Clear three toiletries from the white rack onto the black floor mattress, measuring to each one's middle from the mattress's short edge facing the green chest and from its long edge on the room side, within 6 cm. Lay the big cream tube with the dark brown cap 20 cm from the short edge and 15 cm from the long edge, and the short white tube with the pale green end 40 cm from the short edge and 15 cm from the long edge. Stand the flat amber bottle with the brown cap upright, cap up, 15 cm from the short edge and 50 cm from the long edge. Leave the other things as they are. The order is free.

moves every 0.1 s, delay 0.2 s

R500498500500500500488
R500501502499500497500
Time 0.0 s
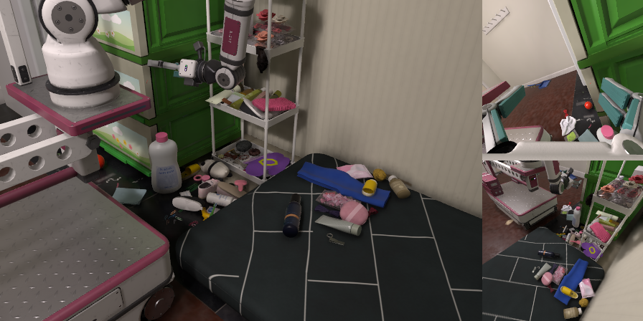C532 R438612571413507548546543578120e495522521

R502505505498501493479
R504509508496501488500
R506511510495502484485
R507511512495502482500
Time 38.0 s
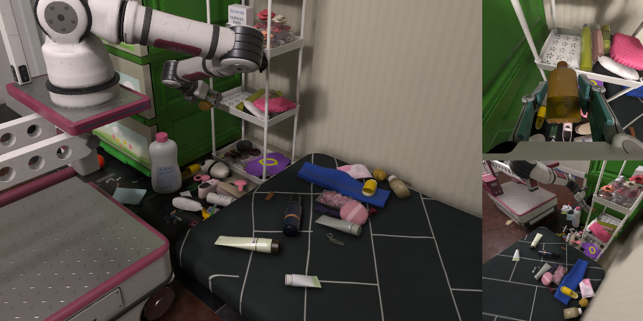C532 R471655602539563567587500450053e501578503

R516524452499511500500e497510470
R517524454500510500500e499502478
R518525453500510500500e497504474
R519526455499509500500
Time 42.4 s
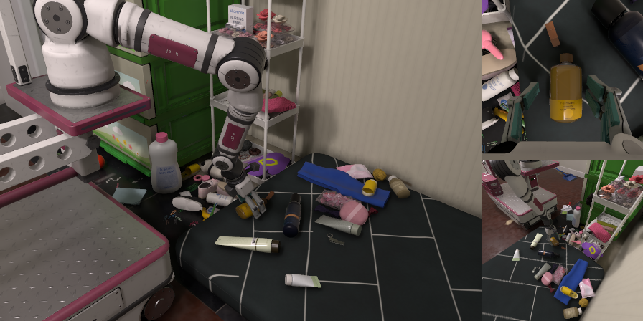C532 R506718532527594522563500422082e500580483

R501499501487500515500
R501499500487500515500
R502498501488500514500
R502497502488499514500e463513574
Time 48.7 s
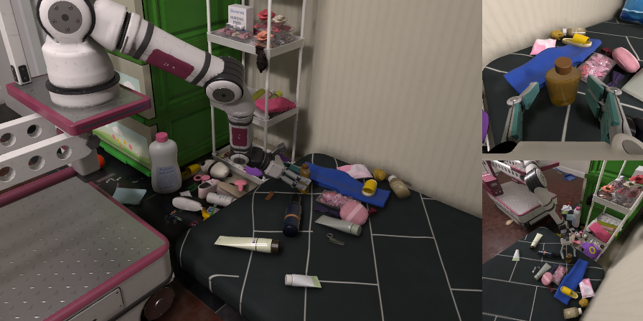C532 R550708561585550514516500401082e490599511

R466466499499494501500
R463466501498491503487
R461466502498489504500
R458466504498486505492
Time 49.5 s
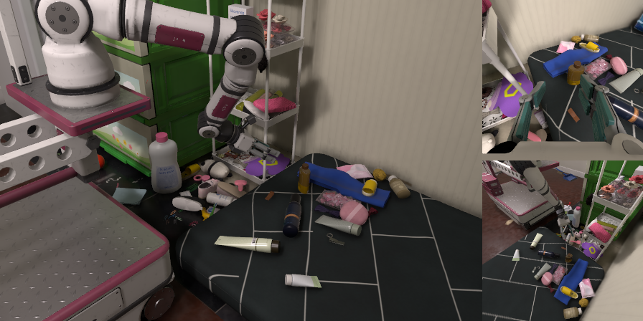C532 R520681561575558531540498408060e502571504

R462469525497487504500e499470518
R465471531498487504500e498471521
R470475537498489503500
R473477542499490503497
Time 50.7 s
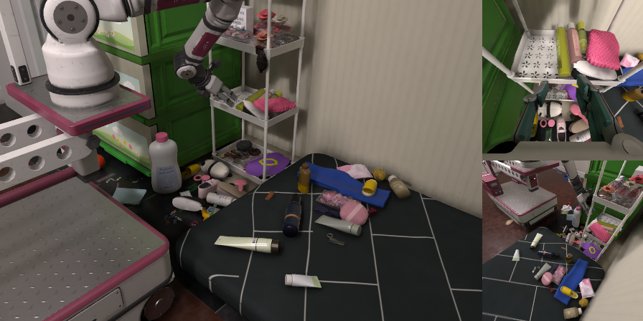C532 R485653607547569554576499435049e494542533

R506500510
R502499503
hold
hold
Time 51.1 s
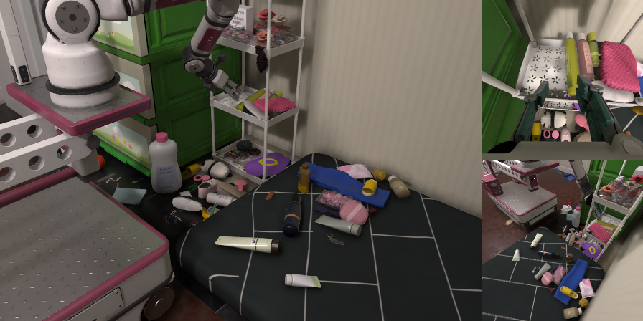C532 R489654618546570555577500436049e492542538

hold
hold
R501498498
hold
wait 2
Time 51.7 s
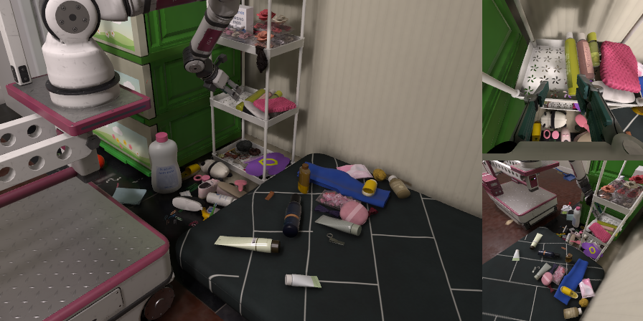C532 R489654618546570555577500436049e492542538

R508499508
R517500516500499500500
R521501519500498500500
R522502518
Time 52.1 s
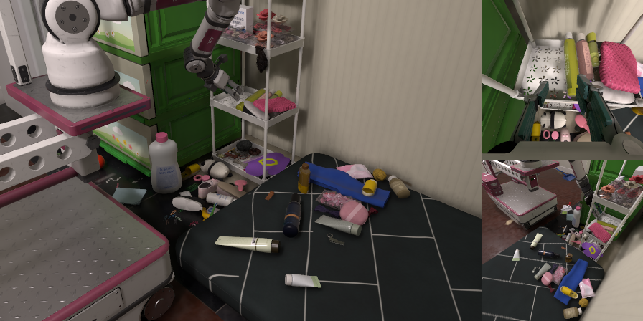C532 R491654620546570555577500436049e492542538

R520504513500499500500
R517506507500498500500
R513507503
R508507501
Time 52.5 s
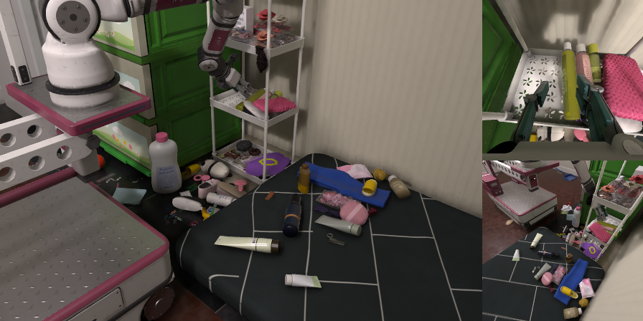C532 R500656627544570556578500438049e491544540

R502505502
R499503502
R497502502
R497502502
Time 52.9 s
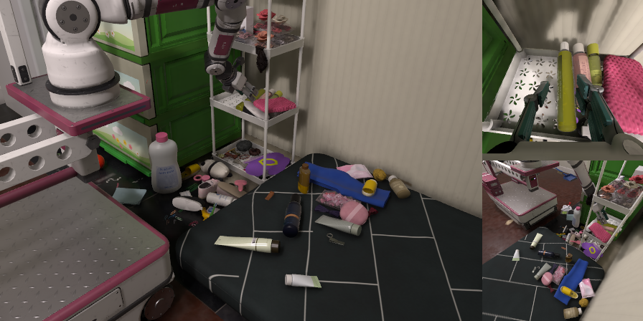C532 R504660629544570557579500439049e492548540

hold
hold
hold
hold
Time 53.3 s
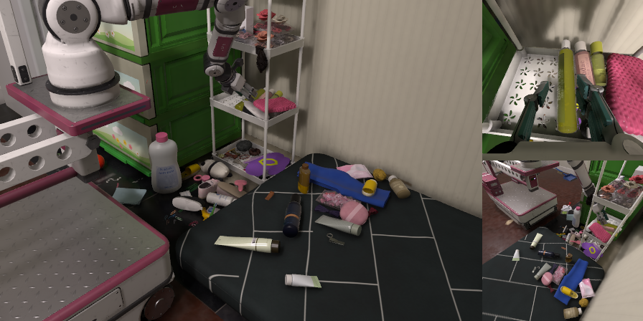C532 R503661629544570557579500439049e491549540

hold
R499498501
hold
hold
hold
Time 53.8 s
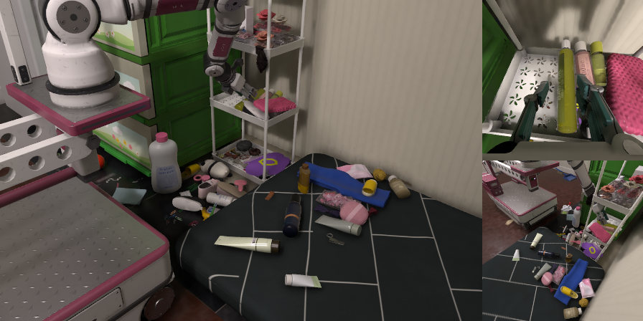C532 R503661630544570557579500439049e491549541

hold
R498500502500501500500
R496503504500502500500
R494504505500502500500
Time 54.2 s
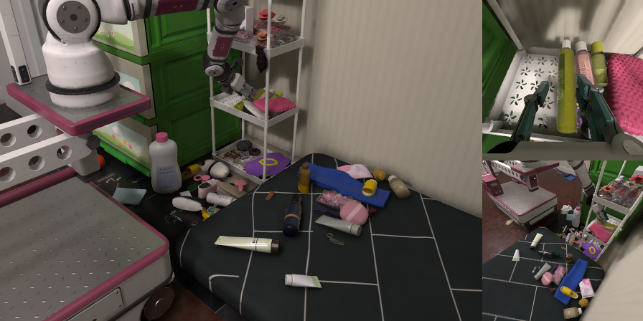C532 R503661630544570557579500439049e491549541

R495503504500502500500
R495502504500503500500
R496502504501503500500
R496502505501503500500
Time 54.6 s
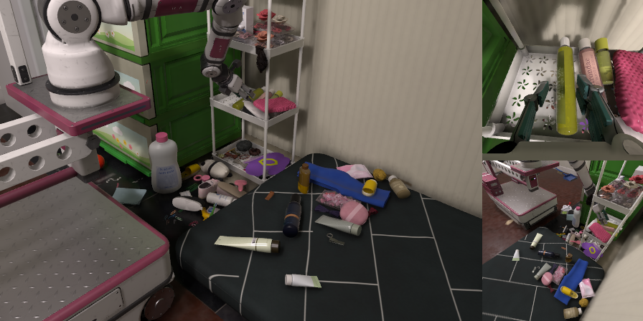C532 R501663632545570555577500437049e489552544

R497501504
R497499502500501500500
hold
R500498500
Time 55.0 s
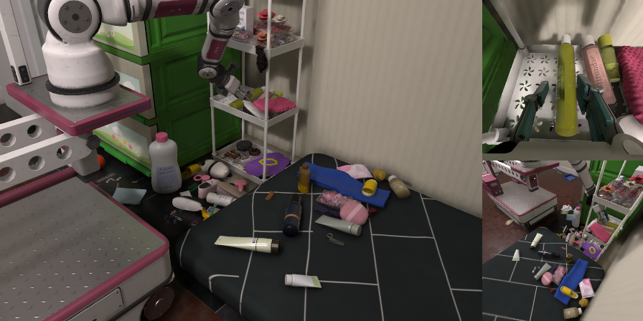C532 R499665634548570554575500434049e488554546

hold
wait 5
R499499501
R498500502
R497500502
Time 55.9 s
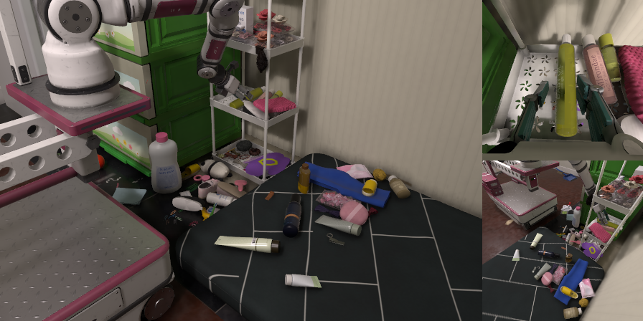C532 R499665634548570554574500433049e487554546

R498499501
R499499501
R500498500
R502498497
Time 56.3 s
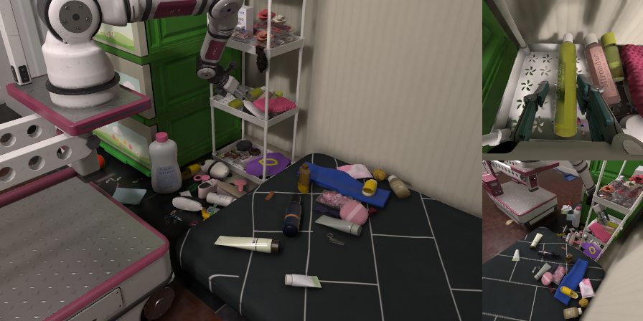C532 R499665634548570554574500433049e487555547

R504495494
R500486492
R493476490e502478497
R486474484499500500500
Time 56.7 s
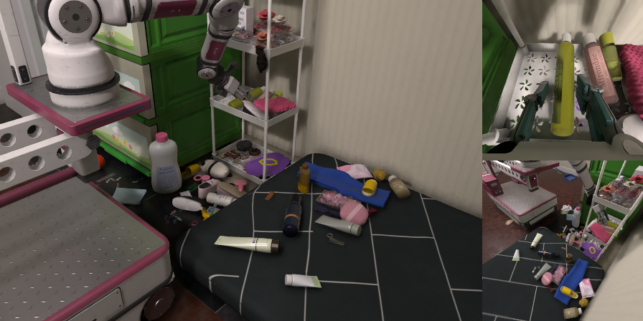C532 R499665633548570554574500433049e488554546

R480479477498500501500
R476487468497499502500
R475494459496498503494
R481501453495498505500
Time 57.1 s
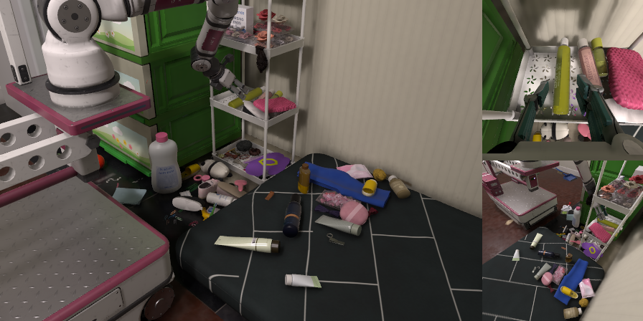C532 R494656626547571553575500433049e489544543

R490505451493498505493
R496507448492498506500
R499508448492498506496
R502510447492498506500
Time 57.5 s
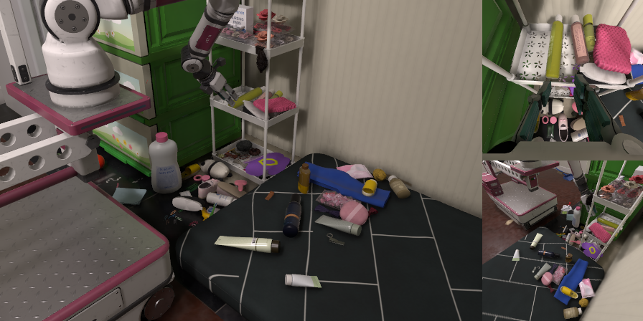C532 R486656607541577548577499436038e493538535

R504512449491498506495
R508517452491497506500
R512522455490497507500
R518527461490497507500
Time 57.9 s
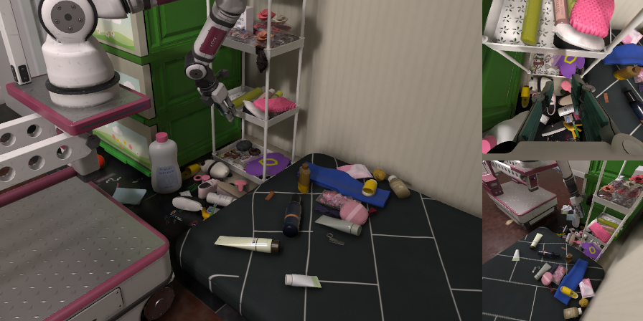C532 R487661585533586540579499438029e498534523

R522530468490497507500
R525534474490498507500e498510512
R528536479491498506500e495516523
R528536483491497506500e493519528
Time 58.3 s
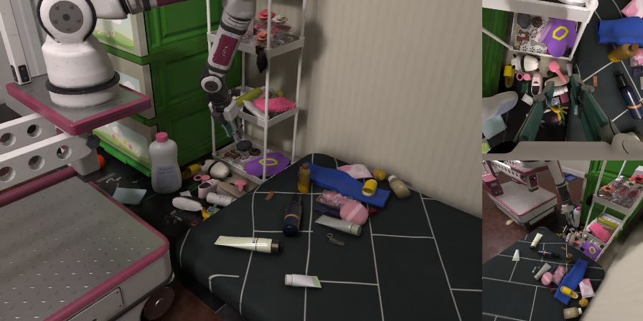C532 R494673568522593528582498442029e499536517

R529536484491498506500e490525534
R529536485491498506500
R529537485491497506500
R528535486492498506500
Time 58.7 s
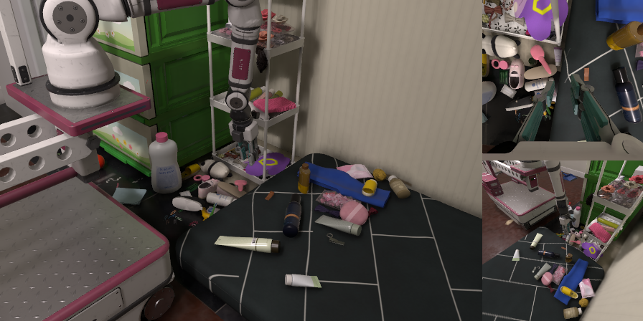C532 R507690559512598516584499445029e497544528

R526532487492498505500
R520525490494498503500
R513517493496499502500
R507508496
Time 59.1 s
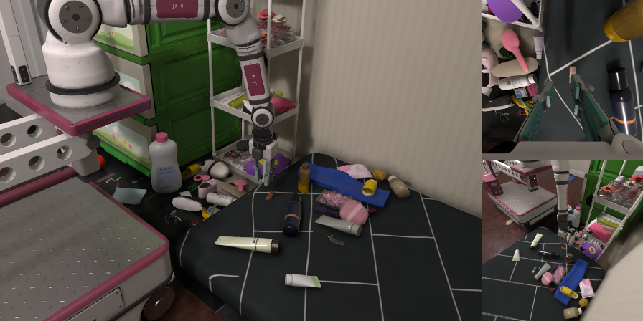C532 R519706553502600504586500448029e490562542

R502501499499500500500
hold
hold
hold
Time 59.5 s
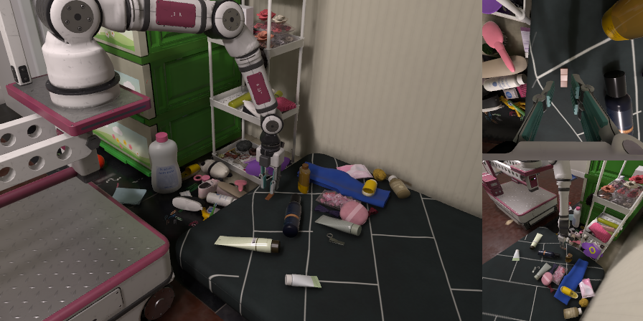C532 R523711552500600500586500449029e487570544

R500498500
R500504500500500500497
R501513501
R501517500
R501513500
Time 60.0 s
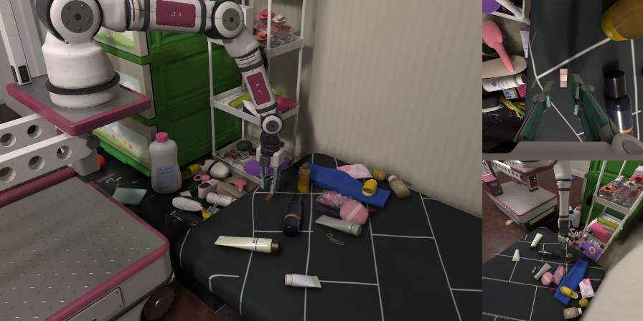C532 R523712552500600500586500449027e487571545

R501509500
R501507500
R500505500
hold
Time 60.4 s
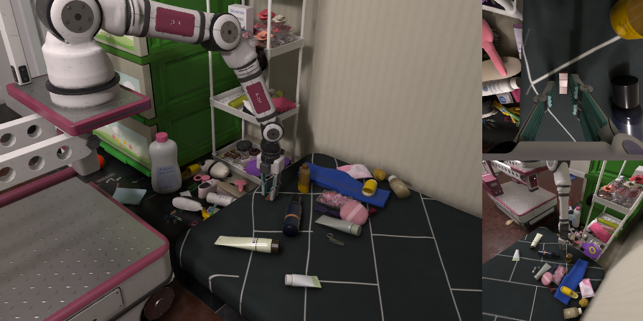C532 R524719552499600500586500449026e485579544

hold
R499501500
R499500500500500500490
R499499500500500500490
R499499500500500500490
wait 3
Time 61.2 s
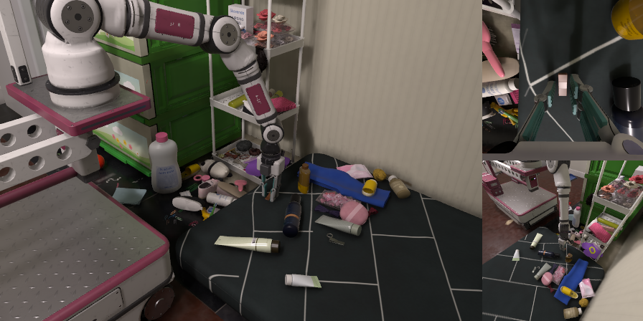C532 R524720552500600500586500449026e485580544

R500499500500499500487
hold
R500499500
hold
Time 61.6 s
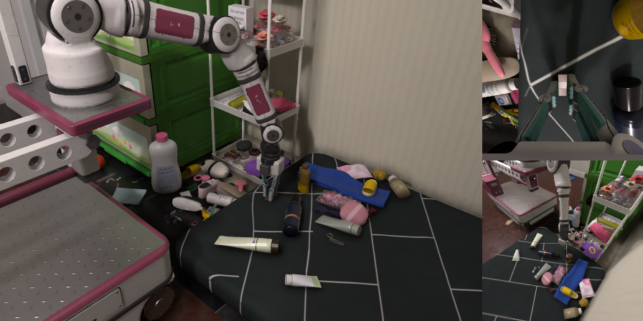C532 R524720552500600500586500450015e485580544

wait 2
R498485499
R495470499501499499500
R488457503501495498500
R478454506500490497500
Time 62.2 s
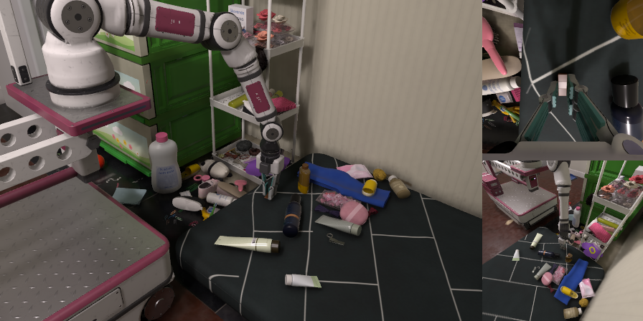C532 R523716551500600500587500450014e485578544

R471457510500485495500
R467463512501483495500
R466467513501482495500
R466467514500482494500
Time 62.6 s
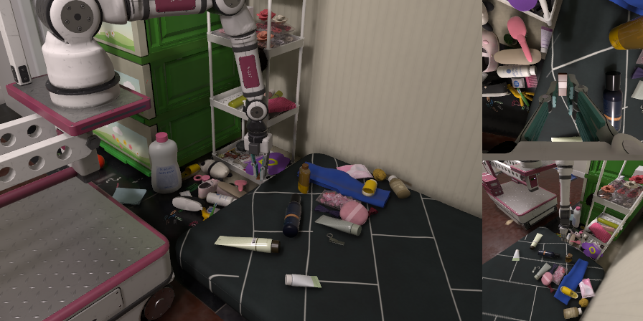C532 R513698554507600502594494465014e488554546

R469467517500482494500
R472467520501482494500
R475468522501482494500e481472516
R477469525501482494500e476474520
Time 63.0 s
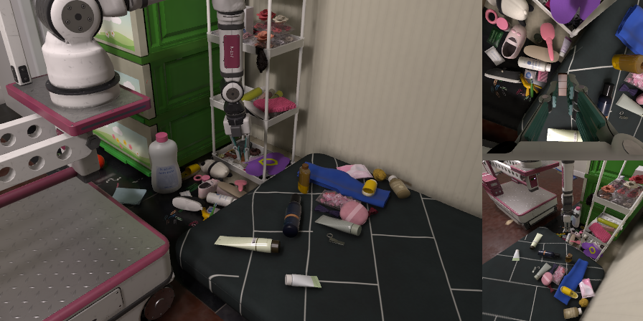C532 R499684561515599505599486492014e485538548

R482471528500483495500
R485471531500482494500
R487470535501482494500
R490471537501482494500
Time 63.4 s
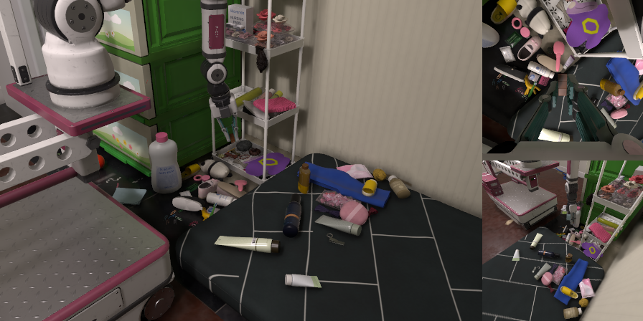C532 R490672573521597511596477518014e475526555

R492471538501482494500
R494471539501482494500
R496473542501483494500
R498477546501483494500
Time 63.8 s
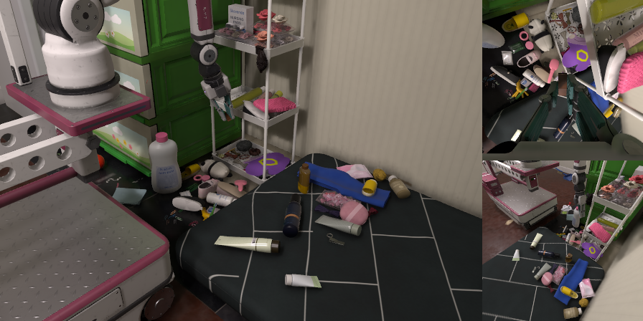C532 R486659589526595519584468543014e463516563

R503487548501485494500
R508494548501488495500
R509499538501492497500
R508501526501496498500
